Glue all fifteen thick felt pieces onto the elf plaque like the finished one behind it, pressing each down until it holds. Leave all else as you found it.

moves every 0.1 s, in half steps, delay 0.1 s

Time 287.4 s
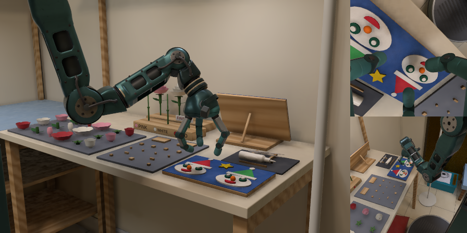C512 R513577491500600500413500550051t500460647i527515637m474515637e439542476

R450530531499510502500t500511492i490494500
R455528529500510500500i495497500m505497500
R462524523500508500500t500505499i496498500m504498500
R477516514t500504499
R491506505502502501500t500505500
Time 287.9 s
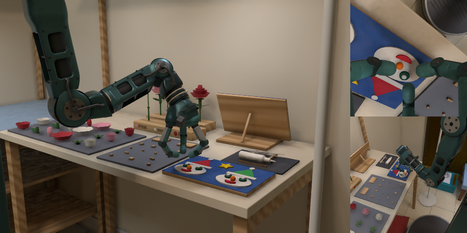C512 R501584499500600499417501556026t500474637i517510637m483510636e432542475

Rt500506500
Rt500506500
Rt500501499i497499499m502499499
Rt500503497i493496496m507496496
Rt500501499i498499499m501499499
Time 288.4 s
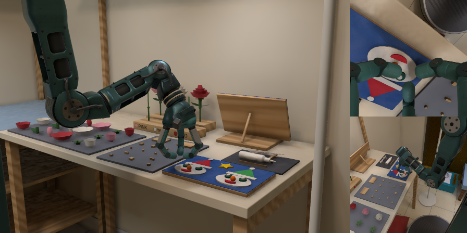C512 R501584499500600500418500557020t500480636i515509636m484509636e432542475

Rt500504499i496498498m504498498
R500502500t500500502i504502502m496502502
R499516502m497502502
R499532502
R500536500
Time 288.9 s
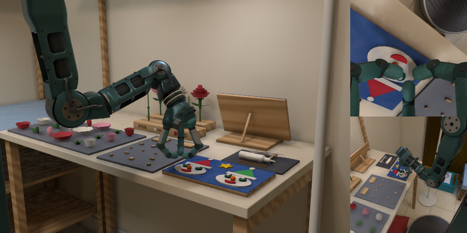C512 R501587499500600500418500557018t500482636i515508636m485509636e432543475

R498530499
R498520499
R500514500
R502510501
R501510498
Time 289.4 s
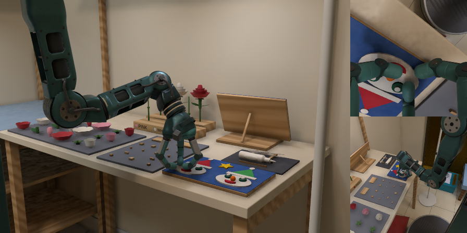C512 R501593499500600500418500557020t500482636i516509636m484509636e431543474

R501508498
hold
R500506500
hold
Rt500498502
Rt500498503
R497504501499500502500
Rt500497504
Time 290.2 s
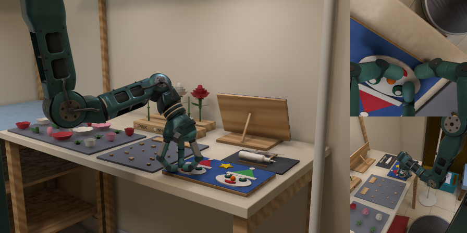C512 R501594499501600500418501557019t500483635i516509636m484509636e431543474

Rt500497504
Rt500497504
hold
R500500500
R499496502t500496504
R499490502
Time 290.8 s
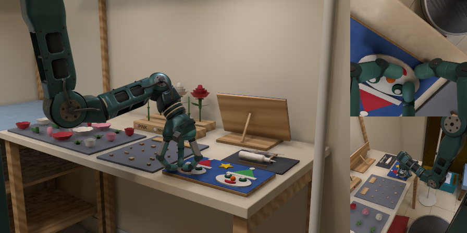C512 R501593499500600500418500557020t500482637i516509636m484509636e431543474

R500486500
R500482500t500499500
R503482497t500502497
R524490484
R542500472t500502498
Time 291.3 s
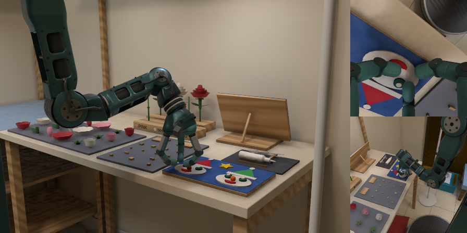C512 R504589497500600500418500557020t500481637i516509636m484509636e433542475

R534508480
R516508492
R502510501
R497508501
R497508501
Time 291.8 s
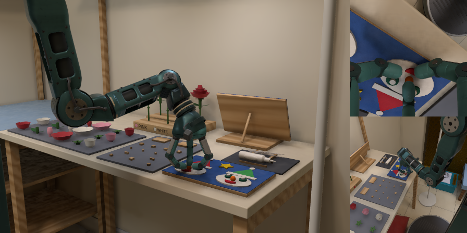C512 R507591495500600500418500557020t500481637i516509636m485509636e435542475

hold
R500506500
Rm499501502
hold
Rm498501503
Rm498501504
hold
Rm497502504
R499500497
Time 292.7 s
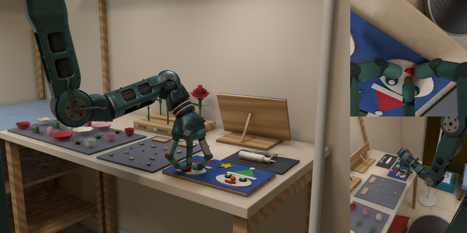C512 R507591495500600500418500557019t500481637i516509636m485509635e435542475

R499496497
R501492498m497502503
R500488500
R500476500m499500500
R500466500m501499498
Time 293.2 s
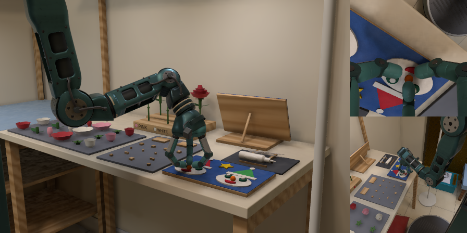C512 R507588495500600500418500557021t500481637i516509636m482510639e435542475

R500454500
R500444500
R502422501
R503404497t500497500i503502500m498501500
R509398478t500492500i508504500m493504500
